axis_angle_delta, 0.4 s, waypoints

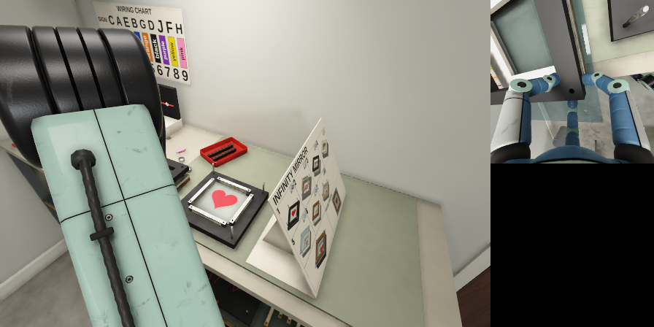R 501 283 911, 31 3 -95, -93 -21 -31, 34, tips 0 -28 146, 21 12 145, -20 12 145. Base. Camera 9 0 1445, 79 -7 -61, -6 -100 3

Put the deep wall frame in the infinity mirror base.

position: 0.4 -2.7 7.1; rotation: 0.04 0.08 -1.00 26.5; gripper: 1.9; thumb: 0.0 3.4 -1.9; index: -3.9 -2.2 -3.2; middle: 3.8 -2.2 -3.1
base: 0.0 0.0 0.0
